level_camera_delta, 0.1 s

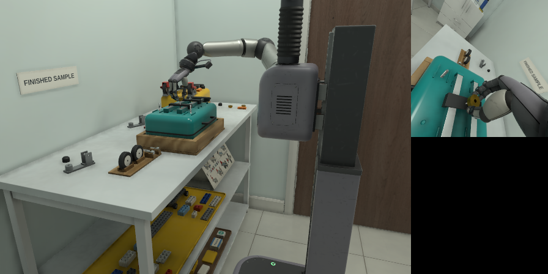R -107 217 1174, 0 100 -1, -77 0 -64, 17, tips 12 22 105, 20 52 106, 5 51 105, -9 36 47. Base. Camera 1153, 0 31 95, 100 1 0

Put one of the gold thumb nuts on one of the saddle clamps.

R500503500500500500485t502513497i499492498m500496498r500499500 B500500500
